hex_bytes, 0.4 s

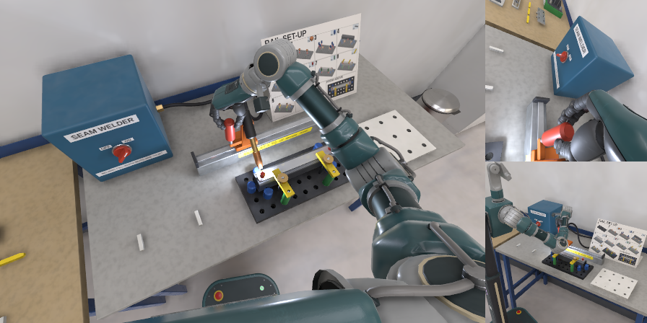R -37 479 404, 1 100 0, -99 1 12, 22, tips 15 28 124, 24 63 126, 6 66 126, -10 43 56, -22 42 51. Base. Head -9 59. Camera 700, 0 86 51, 100 0 0

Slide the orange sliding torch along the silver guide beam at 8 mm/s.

7E87DC7FF800800800ED4800800800800800800800800800800800800800800800800800800800800
